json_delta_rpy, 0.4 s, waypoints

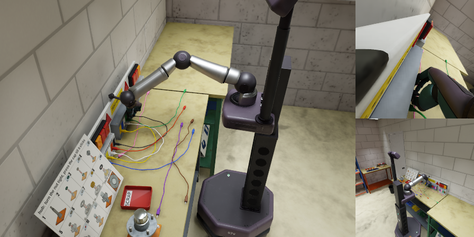R 684 92 922, 13 0 -99, -1 -100 0, 13, tips 7 32 123, 22 60 125, 2 61 125, -10 43 56, -22 42 51. Base. Camera 63 1468 2070, 19 -76 -62, -97 -24 0

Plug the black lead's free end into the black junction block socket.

{"arm": {"position": {"x": -13.5, "y": 2.0, "z": -3.3}, "rotation": {"roll": 0.3, "pitch": -0.7, "yaw": 2.3}, "grip": 0.06, "thumb": {"thumb_x": 7.7, "thumb_y": 6.0, "thumb_z": 0.0}, "index": {"index_x": 0.6, "index_y": -5.5, "index_z": -0.6}, "middle": {"middle_x": 4.4, "middle_y": -1.5, "middle_z": -0.5}, "ring": {"ring_x": 0.0, "ring_y": -2.9, "ring_z": 9.9}, "little": {"little_x": 1.0, "little_y": -3.0, "little_z": 9.0}}, "base": {"forward": -0.2, "left": 0.0, "turn_left": 0.0}}
